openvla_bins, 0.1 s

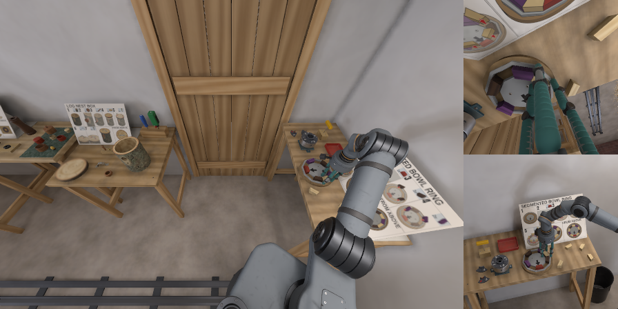R 538 138 889, 0 62 78, 31 74 -59, 46. Base. Camera 821, 0 -63 -78

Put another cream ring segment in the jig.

128 124 123 128 128 128 93 128 128 128
